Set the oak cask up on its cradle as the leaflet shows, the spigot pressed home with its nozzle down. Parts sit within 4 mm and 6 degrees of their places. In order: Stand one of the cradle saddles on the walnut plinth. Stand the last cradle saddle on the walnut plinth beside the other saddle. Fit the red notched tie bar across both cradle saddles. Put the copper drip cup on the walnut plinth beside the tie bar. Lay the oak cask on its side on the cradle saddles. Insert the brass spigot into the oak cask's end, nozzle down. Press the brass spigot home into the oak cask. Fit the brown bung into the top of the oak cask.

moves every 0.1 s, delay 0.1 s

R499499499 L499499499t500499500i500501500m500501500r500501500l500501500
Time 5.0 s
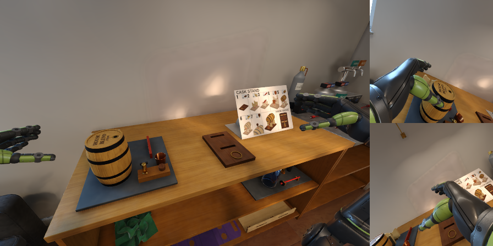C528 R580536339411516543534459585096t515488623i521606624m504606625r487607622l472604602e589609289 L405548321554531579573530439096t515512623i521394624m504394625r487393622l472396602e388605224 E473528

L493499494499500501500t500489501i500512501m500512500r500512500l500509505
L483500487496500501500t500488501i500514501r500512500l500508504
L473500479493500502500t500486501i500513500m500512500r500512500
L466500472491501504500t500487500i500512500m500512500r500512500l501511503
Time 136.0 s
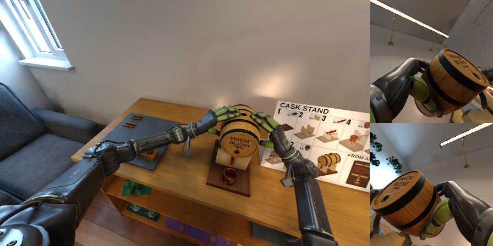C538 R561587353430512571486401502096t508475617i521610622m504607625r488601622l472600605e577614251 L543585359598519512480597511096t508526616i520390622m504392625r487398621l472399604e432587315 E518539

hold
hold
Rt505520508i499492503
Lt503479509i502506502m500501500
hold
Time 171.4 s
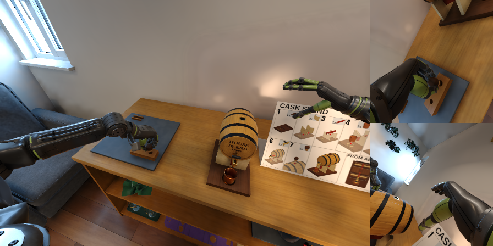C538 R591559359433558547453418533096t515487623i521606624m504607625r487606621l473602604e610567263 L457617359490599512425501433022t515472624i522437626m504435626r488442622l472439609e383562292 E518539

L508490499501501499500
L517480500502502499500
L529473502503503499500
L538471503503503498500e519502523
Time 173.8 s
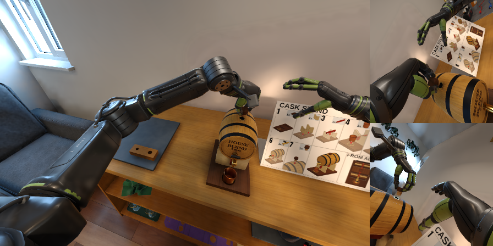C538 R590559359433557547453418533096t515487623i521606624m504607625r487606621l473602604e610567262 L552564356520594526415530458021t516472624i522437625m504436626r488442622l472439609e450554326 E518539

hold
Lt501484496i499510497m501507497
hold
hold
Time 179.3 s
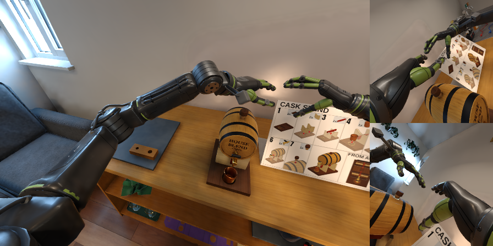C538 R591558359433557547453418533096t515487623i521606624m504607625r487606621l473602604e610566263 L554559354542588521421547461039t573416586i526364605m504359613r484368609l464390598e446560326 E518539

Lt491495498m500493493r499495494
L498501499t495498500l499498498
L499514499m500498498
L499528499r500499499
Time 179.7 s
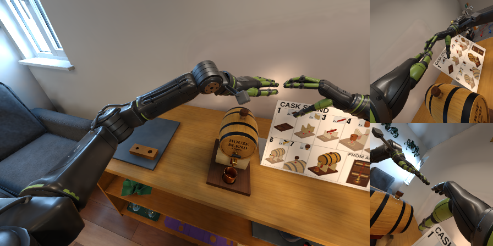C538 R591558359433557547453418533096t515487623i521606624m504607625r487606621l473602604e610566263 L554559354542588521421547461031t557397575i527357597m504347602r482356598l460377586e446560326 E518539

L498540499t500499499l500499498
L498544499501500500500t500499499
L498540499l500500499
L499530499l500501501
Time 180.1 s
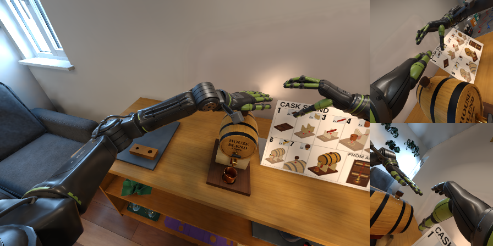C538 R591558359433557547453418533096t515487623i521606624m504607625r487606621l473602604e610566263 L554575354542588521421547461030t556396575i527356597m504346602r482355597l460376584e443570324 E518539

L499521499t501500500
L499516499
L498513499t499500500
L498513500t497499500m500499499
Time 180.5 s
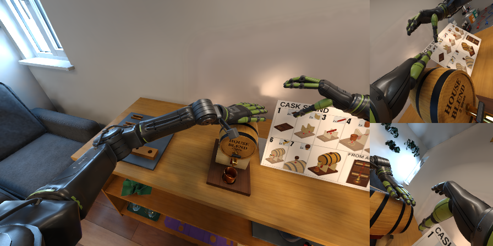C538 R591558359433557547453418533096t515487623i521606624m504607625r487606621l473602604e610566263 L554585354542588522421548461031t557397574i527356597m504346602r482355597l460377585e442576322 E518539

L498517501t496499500
L497521501t499499500m500500499r500501502
L497523502m500501501
L497525502
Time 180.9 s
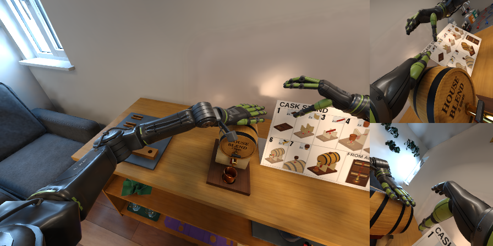C538 R591558359433557547453418533096t515487623i521606624m504607625r487606621l473602604e610566264 L554587355543587523421549462031t554396574i527356597m504344599r482353595l460377585e442578322 E518539

L498525502m500503503
L498524502m500504504e498507497
L497525501m500504504
Lm500503503
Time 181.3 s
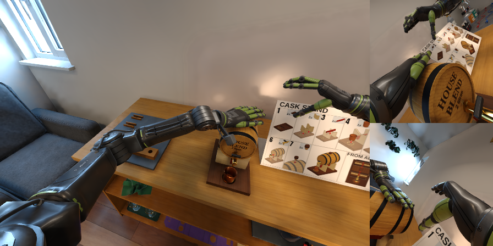C538 R591558359433557547453418533096t515487623i521606624m504607625r487606621l473602604e610566264 L555590356544586525422550463029t555396574i527356597m505347601r481353594l460377585e442579322 E518539

Lm500502502
Lr502504505
R499499499 L497524501496499501500
R500496487 L497520500498500501500r502505506
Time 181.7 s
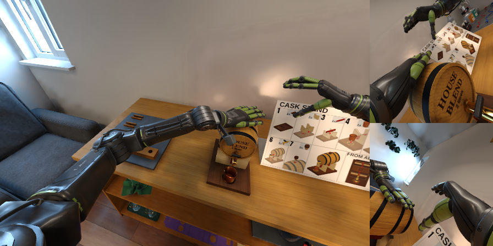C538 R591558359433557547453418533096t515487623i521606624m504607625r487606621l473602604e610566264 L555590356544586525422550464028t555396574i527356597m505349603r482353595l460377585e442579322 E518539

R501493472 L498516500499500501500m499500501r502506506
R500491460 L498511499499500500500r502506506
R498490456 L498504498m500500501r501505505
R498490461e517505463 L498491498t501501500
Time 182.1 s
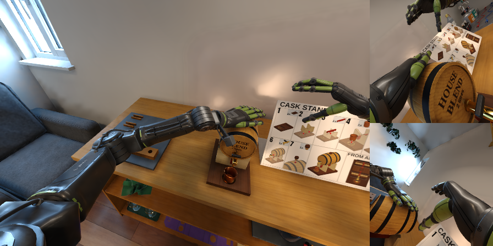C538 R591555346433558547453418534096t515488623i521606624m504607625r487606621l473602604e617571252 L554589355544586526421551465029t555396574i527356597m504348603r483358600l460377585e441579321 E518539

R497492471e512500473 L497477498m500500501r500501502
R497495484 L490464494m500500499r500498499
L481463488m500499498r499496496
L471470483t500499500
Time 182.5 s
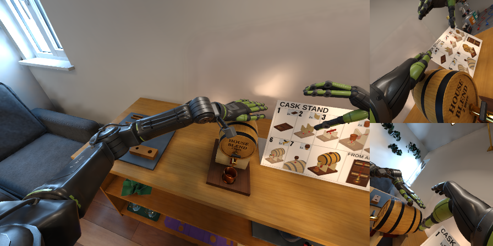C538 R591553336433557547453418534096t515488623i521606624m504607625r487606621l473602604e622572239 L551579353544586525421550464030t556397574i527356597m504348604r483358601l460377585e440575322 E518539

L465478479
L462483477r500499499
L462484476
L463485477
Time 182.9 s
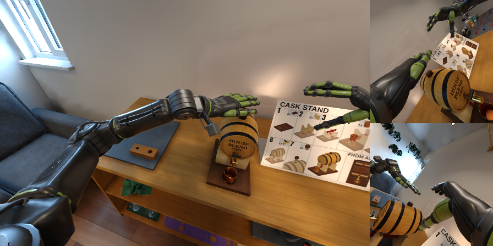C538 R591553336433557547453418533096t515488623i521606624m504607625r487606621l473602604e622572239 L537570344544586525422551464030t556396574i527356597m504347602r482355598l460377585e428571321 E518539

L465486478e469487492
L472489483e474490492
L479492487e481493493
L489496493e490496496
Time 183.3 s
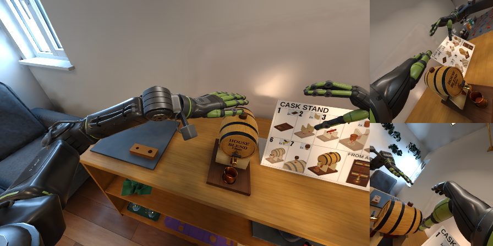C538 R591553336433557547453418533096t515488623i521606624m504607625r487606621l473602604e622573240 L524565336544586525422551464029t556396574i527356597m504347602r482355598l460377585e415567318 E518539

L496498498e498499499
hold
hold
hold
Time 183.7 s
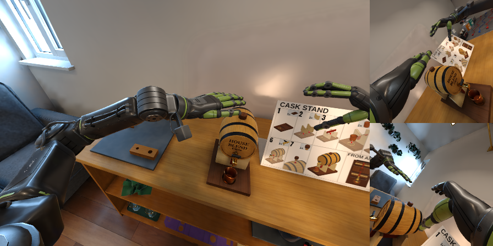C538 R591553336433557547453418533096t515488623i521606624m504607625r487606621l473602604e622572239 L522565335544586525421550464029t556396574i527356597m504347602r482355598l460377585e412567317 E518539

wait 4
R498499500
hold
hold
R499498499
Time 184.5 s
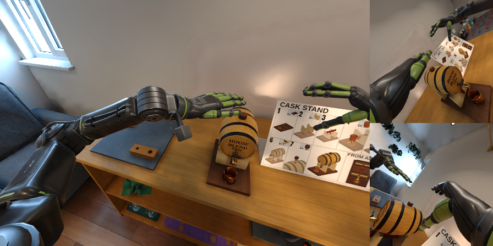C538 R591553336433557547453418533096t515488623i521606624m504607625r487606621l473602604e622572240 L523565335544586525421550464029t556396574i527356597m504347602r482355598l460377585e412567317 E518539

hold
hold
hold
hold
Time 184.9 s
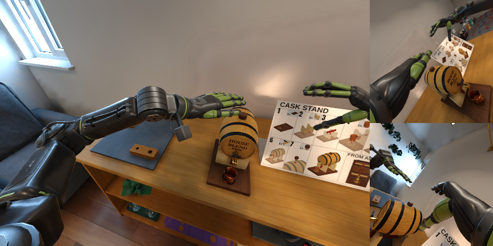C538 R591553336433557547453418533096t515488623i521606624m504607625r487606621l473602604e622572240 L523565335544586525421550464029t556396574i527356597m504347602r482355598l460377585e412567317 E518539

hold
hold
hold
hold
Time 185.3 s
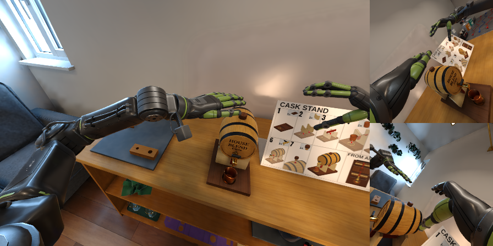C538 R591553336433557547453418533096t515488623i521606624m504607625r487606621l473602604e622572240 L523565335544586525421550464029t556396574i527356597m504347602r482355598l460377585e412567317 E518539

done
